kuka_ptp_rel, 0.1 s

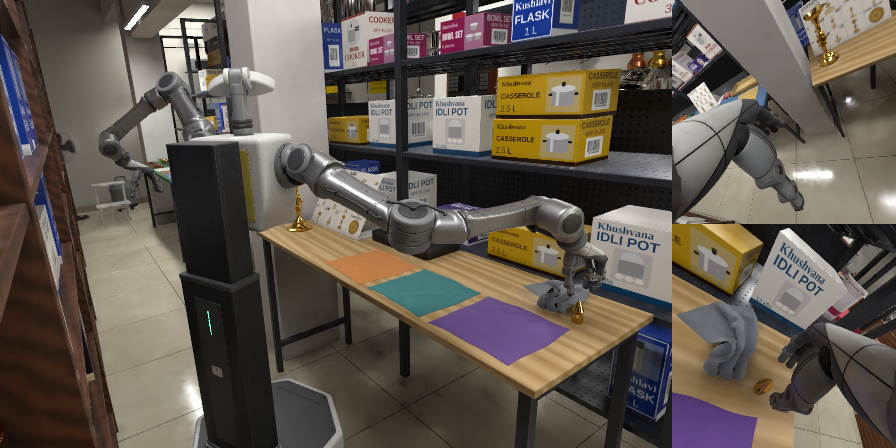R joints -28 67 40 69 73 -57 -8, 250 -935 100, 0 0 -100, 82 -58 0, 50, tips 13 18 134, 25 84 135, 7 84 136, -11 43 71. L joints 136 75 94 102 -105 -84 -147, 100 650 271, 0 0 -100, -100 0 0, 104, tips 9 10 133, 25 -112 135, 7 -113 135, -11 -113 131. Torso joints 729. Base. Camera -915 -985 597, 79 54 -28, 55 -83 -6

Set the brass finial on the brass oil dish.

R: PTP_REL {A1 0.38, A2 -0.30, A3 -0.30, A4 -0.25, A5 -0.03, A6 0.34, A7 -0.25}
R: GRIP(42.3)
R: SET_thumb({thumb_x 0.3, thumb_y 2.5, thumb_z 0.0})
R: SET_index({index_x 0.0, index_y -2.5, index_z 0.0})
R: SET_middle({middle_x 0.0, middle_y -2.6, middle_z 0.0})
